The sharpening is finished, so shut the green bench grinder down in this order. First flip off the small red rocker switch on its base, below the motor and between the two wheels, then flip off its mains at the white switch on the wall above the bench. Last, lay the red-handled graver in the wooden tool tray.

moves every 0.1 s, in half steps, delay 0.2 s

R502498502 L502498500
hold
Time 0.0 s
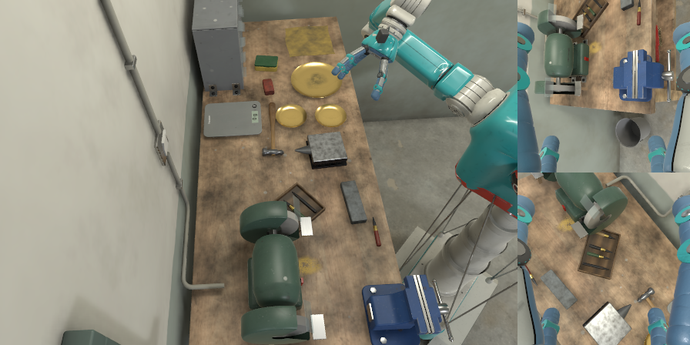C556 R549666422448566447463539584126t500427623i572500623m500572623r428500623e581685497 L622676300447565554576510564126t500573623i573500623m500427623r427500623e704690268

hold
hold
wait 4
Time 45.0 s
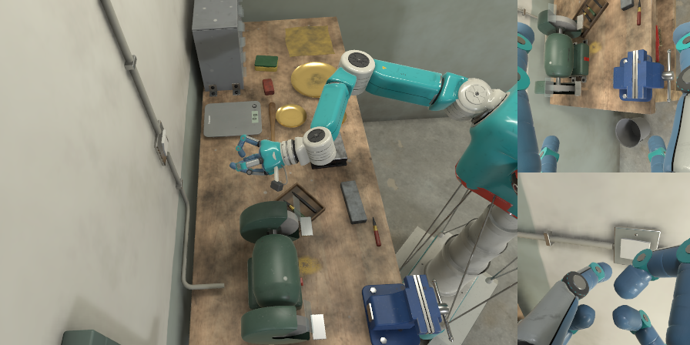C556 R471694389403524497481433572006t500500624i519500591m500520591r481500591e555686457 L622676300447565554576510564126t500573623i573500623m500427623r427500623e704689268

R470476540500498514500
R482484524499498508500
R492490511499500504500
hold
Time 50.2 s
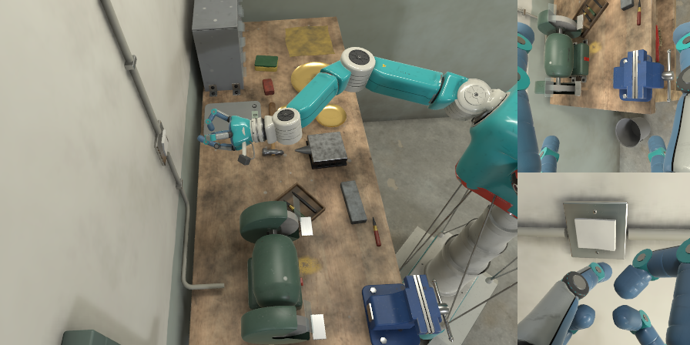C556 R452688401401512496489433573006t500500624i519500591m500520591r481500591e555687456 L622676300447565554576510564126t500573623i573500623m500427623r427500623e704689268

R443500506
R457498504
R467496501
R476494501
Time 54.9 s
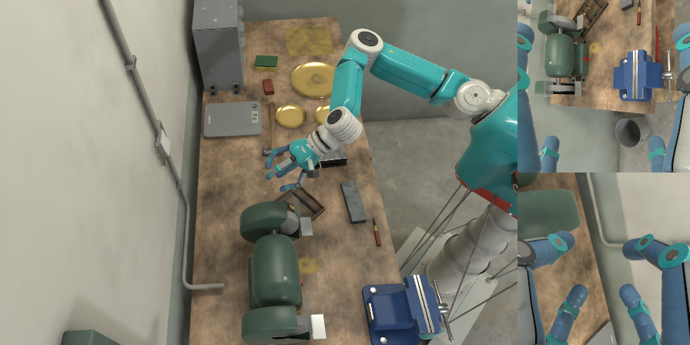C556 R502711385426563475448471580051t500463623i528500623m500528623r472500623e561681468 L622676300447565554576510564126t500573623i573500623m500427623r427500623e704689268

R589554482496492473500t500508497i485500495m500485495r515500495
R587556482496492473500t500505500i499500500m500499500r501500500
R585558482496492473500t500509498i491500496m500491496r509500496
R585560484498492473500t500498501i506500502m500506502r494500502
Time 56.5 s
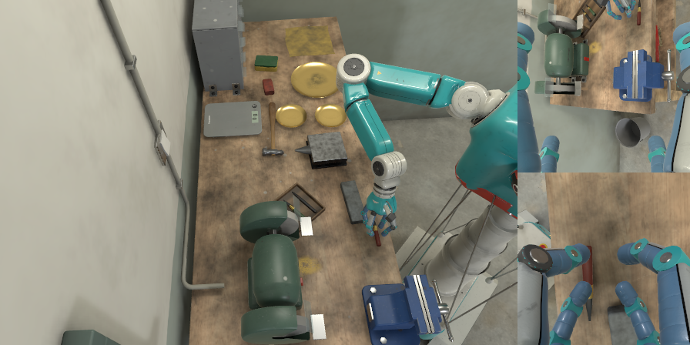C556 R575766372499589455429531563035t500476623i524500623m500524623r476500623e557700464 L622676300447565554576510564126t500573623i573500623m500427623r427500623e704689268

hold
hold
hold
hold
R500504502
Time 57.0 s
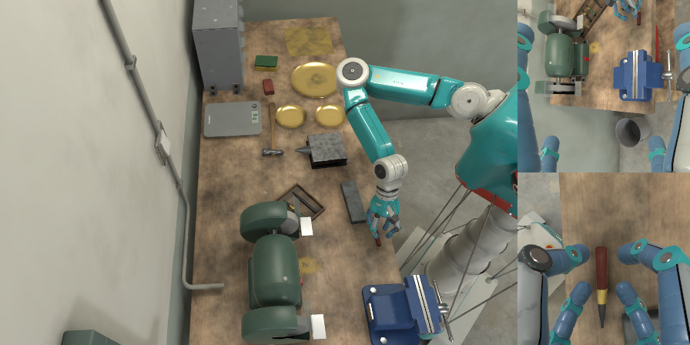C556 R577768372500589454429532562035t500476623i524500623m500524623r476500623e557701464 L622676300447565554576510564126t500573623i573500623m500427623r427500623e704689268

R501514504
R503528507500498498500
R505538507
R505536505
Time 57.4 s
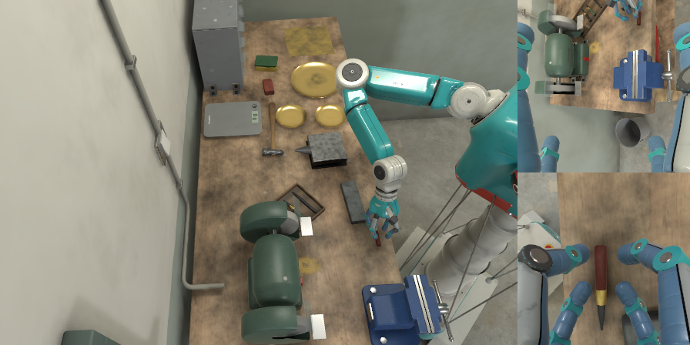C556 R577770373500589455429532562035t500476623i524500623m500524623r476500623e557702464 L622676300447565554576510564126t500573623i573500623m500427623r427500623e704689268

R503528505
R502520502
R502514502
R500506502
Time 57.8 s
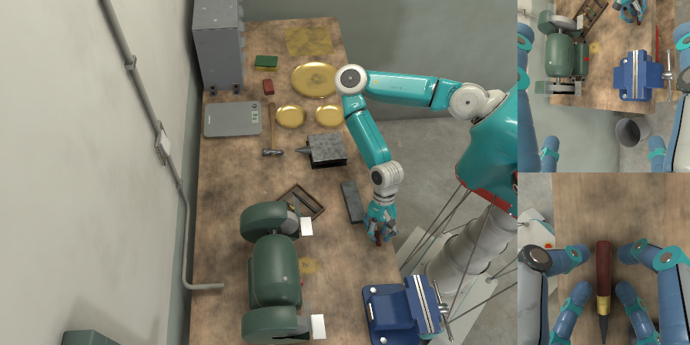C556 R577778374501589455428532562035t500476623i524500623m500524623r476500623e557707464 L622676300447565554576510564126t500573623i573500623m500427623r427500623e704689268

R500500502
hold
Rm500501501
Rt500505500i496500501m500497501r503500501
R499500504m500496501r504500501
R501502506t500505500i495500500m500496500r504500500
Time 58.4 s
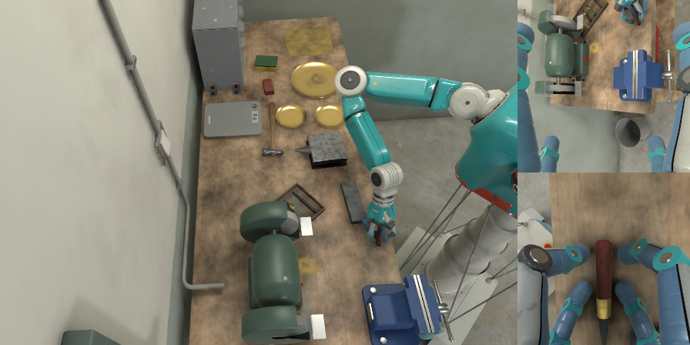C556 R578779374501589455428533562035t500476623i524500623m500524623r476500623e557708464 L622676300447565554576510564126t500573623i573500623m500427623r427500623e704689268

R501504506t500505500i494500499m500495500r505500500
R501502506t500505500i494500499m500495500r505500500
R501502506t500505500i494500500
Rt500505500i495500500m500501500r498500500
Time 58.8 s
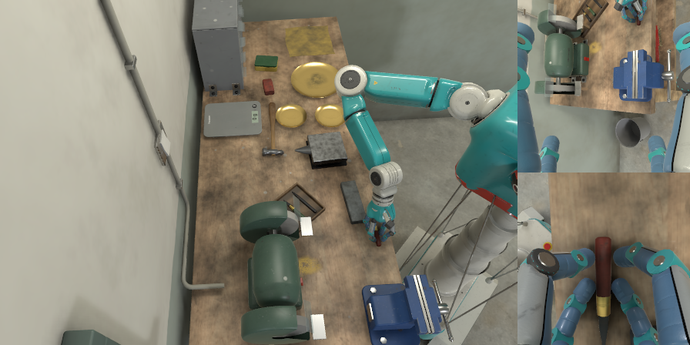C556 R577780375501589455428532562021t500483623i518500623m500517623r482500623e557708465 L622676300447565554576510564126t500573623i573500623m500427623r427500623e704689268

Rt500505500i495500500m500502500
Rt500505500i495500500
Rt500501499i499500499m500499500r500500501
Rt500505497i493500496m500493497r507500497
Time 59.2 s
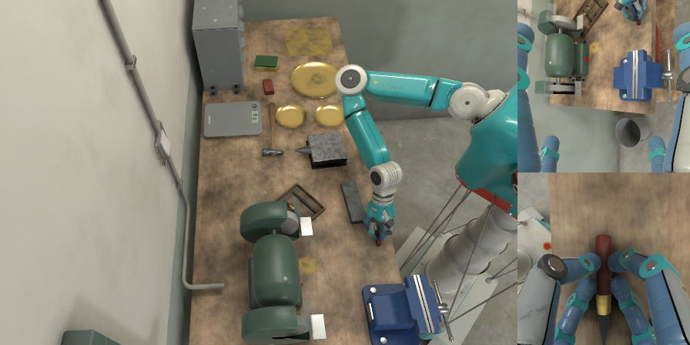C556 R577780375501589454428532562015t500488624i513500623m500516623r483500622e558708465 L622676300447565554576510564126t500573623i573500623m500427623r427500623e704689268

Rt500506496i491500495m500491497r508500497
Rm500492497
R502500502m500493497
R502492502e498490500
R502480502e498482500
R500464500500498500500m500492496r508500496e498472502
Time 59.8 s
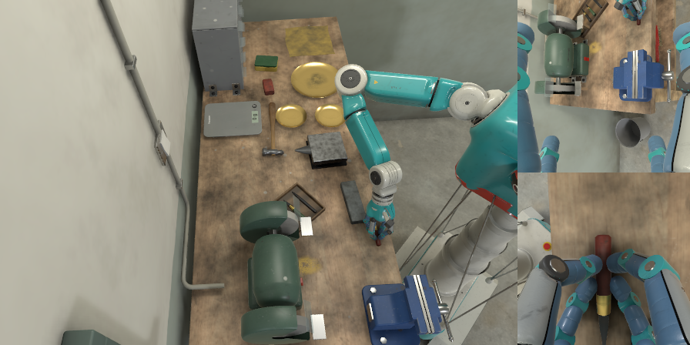C556 R577780375501589454428533562013t500489623i513500623m500515623r484500622e558708465 L622676300447565554576510564126t500573623i573500623m500427623r427500623e704689268

R494452501t500504498i494500496m500490495r510500495
R483444504498494502500i494500496
R469440508498488502500i494500497r509500496
R445442514498482502500
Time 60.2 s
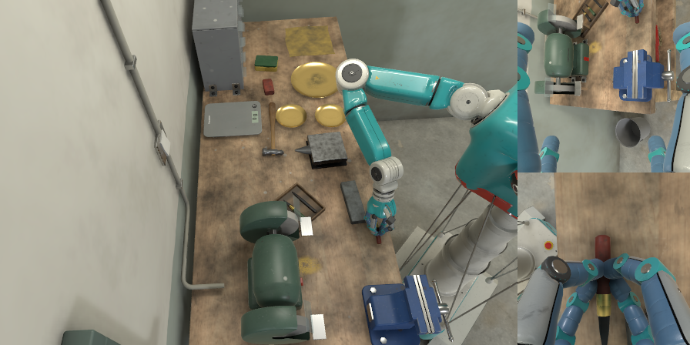C556 R576772376501589454427532561008t500493621i507500620m500514622r485500622e558699467 L622676300447565554576510564126t500573623i573500623m500427623r427500623e704690268

R424446522497476504500
R409460529497474506500
R404476537499472506500
R403488545501470506500
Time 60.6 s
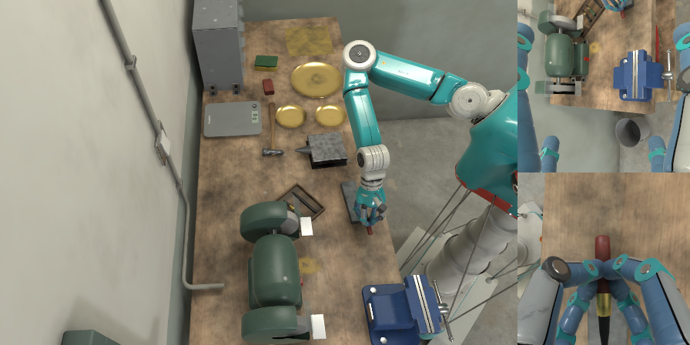C556 R563761379506588453418531549007t500493621i506500620m500513621r486500621e562688473 L622676300447565554576510564126t500573623i573500623m500427623r427500623e704690268

R404492549499468506500
R408492552497468506500
R408492552497470508500
R405494545494470511500
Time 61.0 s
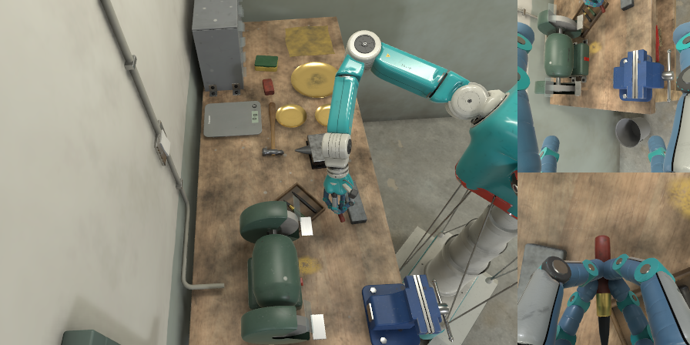C556 R544758387511588455410528532007t500493621i506500620m500513621r486500621e563687475 L622676300447565554576510564126t500573623i573500623m500427623r427500623e704690268

R402500535490470513500t500502499i497500498m500494497r506500497
R403508514484474514500t500501500i499500499m500495498r505500498
R409514497480476515500m500495498
R425522485480482513500t500501499i498500498r507500497
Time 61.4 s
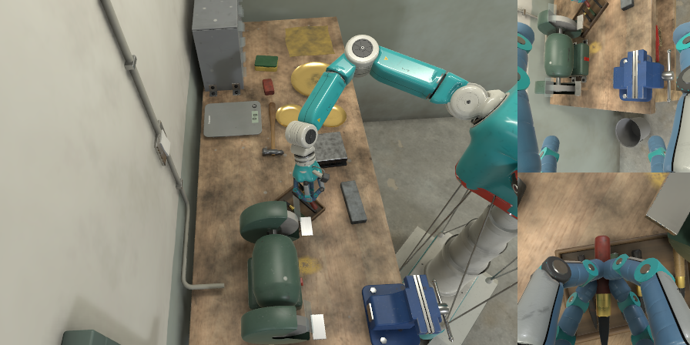C556 R523758396515587453403522510008t500493621i506500620m500514622r484500622e561691473 L622676300447565554576510564126t500573623i573500623m500427623r427500623e704690268

R444526480480488511500t500503498i496500497m500492496r509500496
R464522483484492510500t500504498i494500497m500491495r510500495
R481514491491496507500t500505497i493500496m500489494r512500494
R492506497t500505497i492500496m500488494r513500494
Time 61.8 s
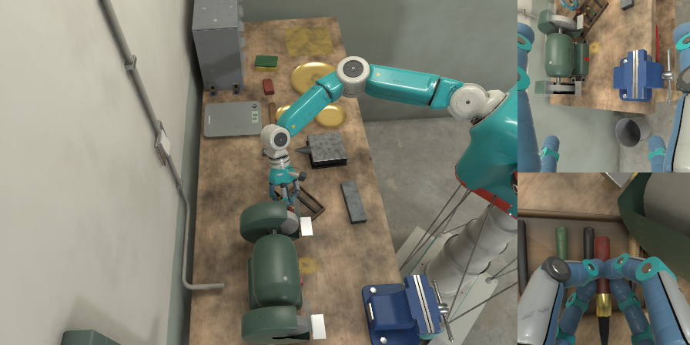C556 R507763394515580442401514494009t500493621i507500620m500515622r484500622e557703464 L622676300447565554576510564126t500573623i573500623m500427623r427500623e704690268

R498500500t500502499i497500499m500493497r508500497
Rt500499500i499500500m500495498r505500498
hold
Rt500501500i498500499r507500497
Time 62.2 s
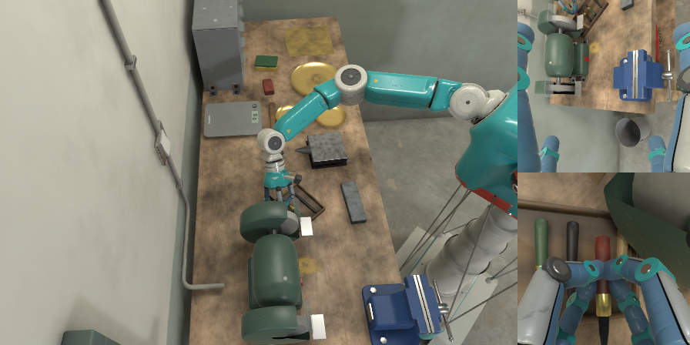C556 R504765392514578439401511492008t500493621i507500620m500514622r484500622e556706462 L622676300447565554576510564126t500573623i573500623m500427623r427500623e704690269

Rt500503499i496500498m500492497r509500496
Rt500504498i494500497m500491496r510500495
Rt500505497i493500496m500489495r512500494
Rt500506496i492500495m500488493r513500493
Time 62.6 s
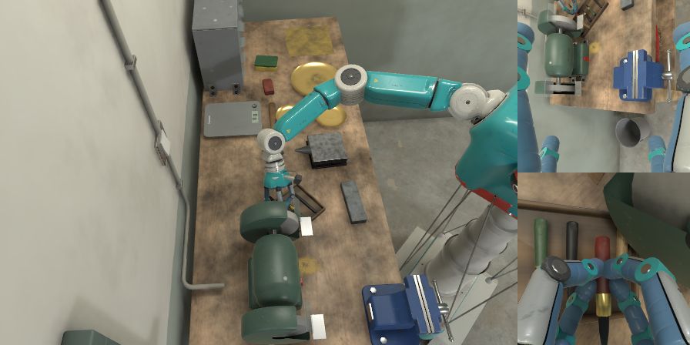C556 R504765392514578440401511492009t500492621i507500620m500514622r484500622e556706462 L622676300447565554576510564126t500573623i573500623m500427623r427500623e704690268

Rt500507496i491500494m500486492r515500492
Rt500504498i494500497m500490495r511500495
R500500500t500500501i500500501m500496498r505500498
R498508498
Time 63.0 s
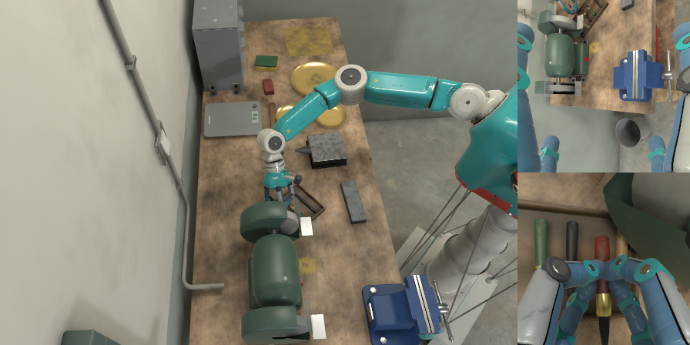C556 R504765392514578440401511492007t500493620i505500619m500514621r484500622e556706462 L622676300447565554576510564126t500573623i573500623m500427623r427500623e704690268

R495518495t500501499i499500499
R493528493t500503498i497500498m500493497r508500497
R493532491498500502500t500504497i495500496m500491496r509500495
R500528488t500504497i494500496m500490495r511500495e495514481
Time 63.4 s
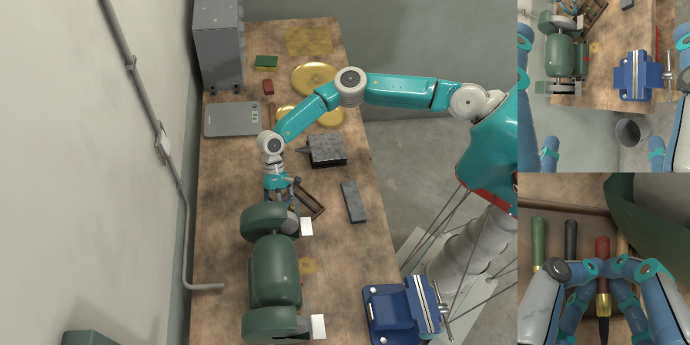C556 R503767391514578440401511492009t500492622i507500621m500515622r484500622e556708460 L622676300447565554576510564126t500573623i573500623m500427623r427500623e704690268

R504522486t500505497i493500496m500488494r513500494
R508518487t500506496i492500495m500487493r514500493
R510516489t500505497i493500496m500488494r513500494
R507512491t500503499i495500498m500491496r510500496
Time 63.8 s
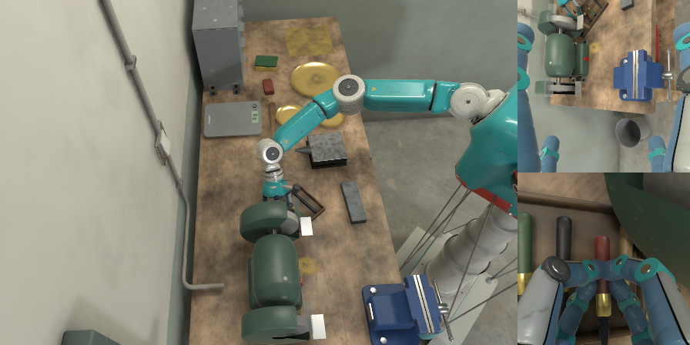C556 R502774389513578439401510492008t500493621i506500620m500514622r484500622e555711456 L622676300447565554576510564126t500573623i573500623m500427623r427500623e704689268

R507508495t500500501i500500501m500496498r505500498
Rt500501500i499500500m500495498r506500497
hold
Rt500503498i496500498m500492497r509500496
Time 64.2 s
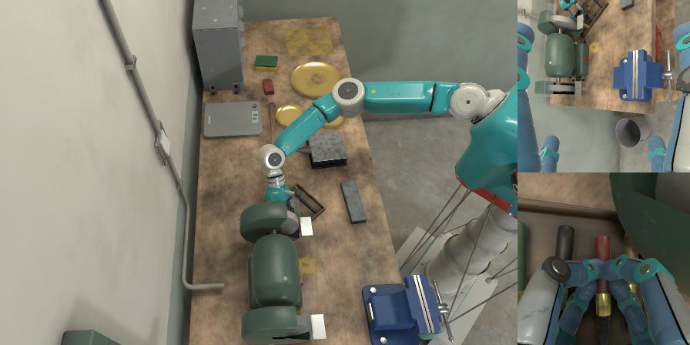C556 R504777386513578439401510492009t500492622i506500621m500515622r484500623e555713456 L622676300447565554576510564126t500573623i573500623m500427623r427500623e704689268

Rt500504497i495500496m500491495r510500495
Rt500503498i496500497m500491496r509500496
Rt500498500i502500500m500496498r505500498
Rt500490502i511500503m500503501r498500500
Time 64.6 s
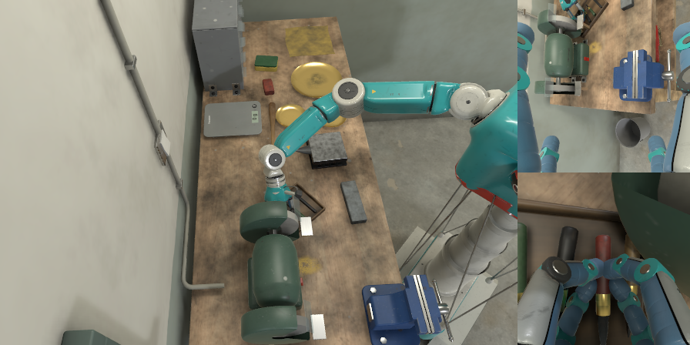C556 R504777386513578439401510492008t500493621i506500620m500514622r484500622e555713456 L622676300447565554576510564126t500573623i573500623m500427623r427500623e704689268

Rt500487502i514500503m500506501r495500501
Rm500506501
Rm500505501r496500501
Rr496500501
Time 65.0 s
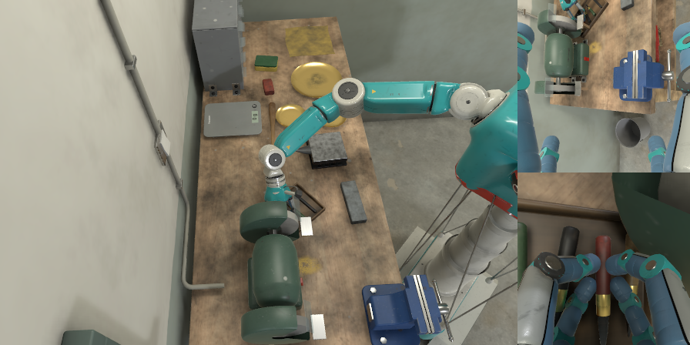C556 R504777386513578439401510492019t500484623i514500622m500517623r482500623e555713456 L622676300447565554576510564126t500573623i573500623m500427623r427500623e704689268

Rm500501500r495500501
R500496502
R499488504r495500501
R499478508
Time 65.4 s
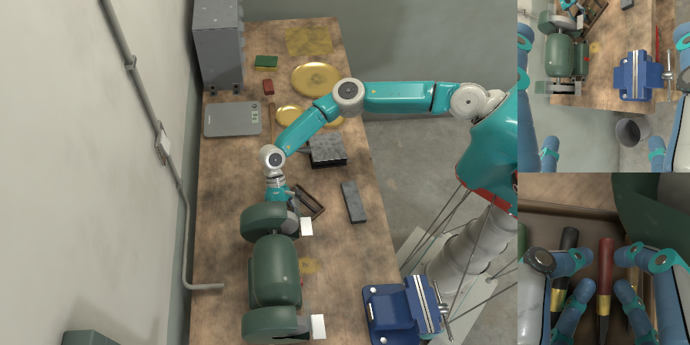C556 R504777386513578439401510492029t500479623i520500623m500521623r481500623e555713456 L622676300447565554576510564126t500573623i573500623m500427623r427500623e704689268

R498466512r499500500
R501454520r502500500
R508438531
R516426541
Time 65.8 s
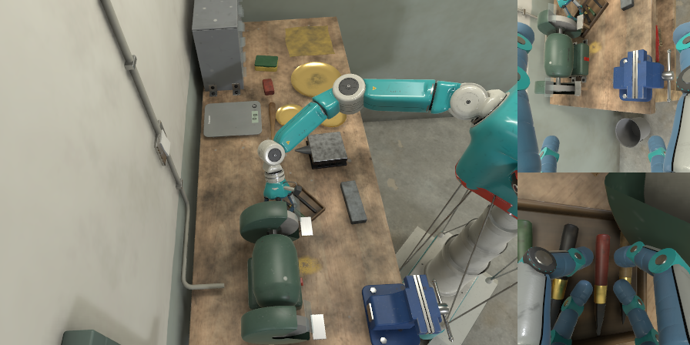C556 R503771389513578439401510492029t500479623i521500623m500521623r477500623e556709459 L622676300447565554576510564126t500573623i573500623m500427623r427500623e704689268

R526420546
R530424547
R529430540
R522446533
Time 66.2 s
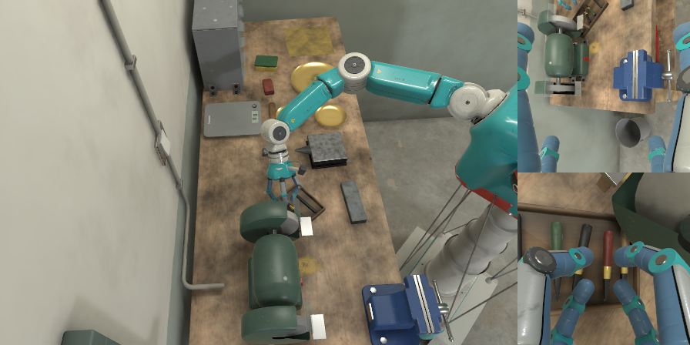C556 R508755398513578439401510492029t500479623i521500623m500521623r479500623e560697471 L622676300447565554576510564126t500573623i573500623m500427623r427500623e704689268

R515462522
R510478514
hold
hold
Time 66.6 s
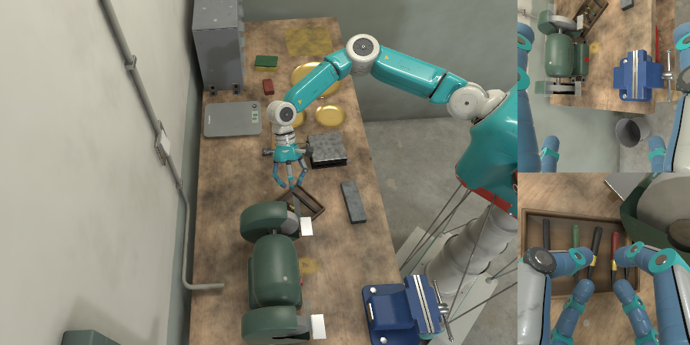C556 R512747403513578439401510492029t500479623i521500623m500521623r479500623e563690476 L622676300447565554576510564126t500573623i573500623m500427623r427500623e704689268

hold
hold
hold
hold
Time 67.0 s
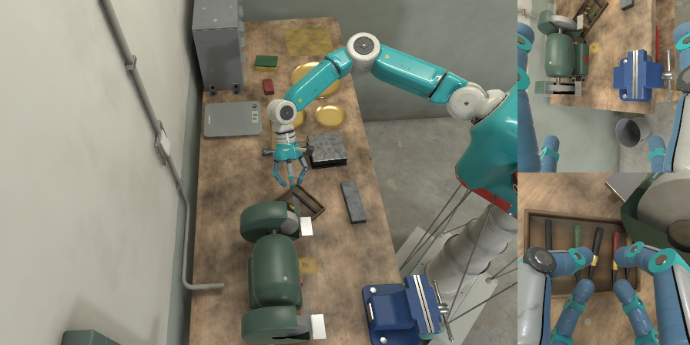C556 R512746404513578439401510491029t500479623i521500623m500521623r479500623e563690476 L622676300447565554576510564126t500573623i573500623m500427623r427500623e704689268

hold
hold
hold
hold
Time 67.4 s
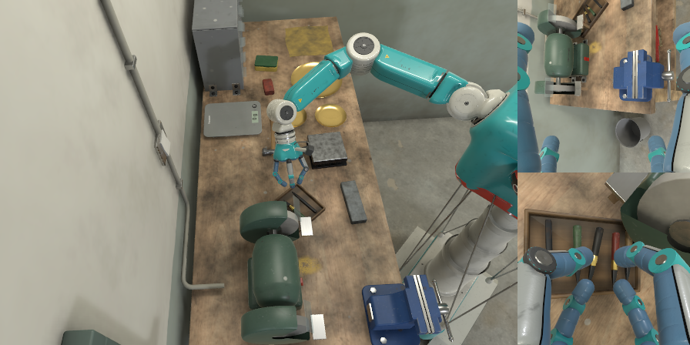C556 R512746404513578439401510491029t500479623i521500623m500521623r479500623e563690476 L622676300447565554576510564126t500573623i573500623m500427623r427500623e704689268

done
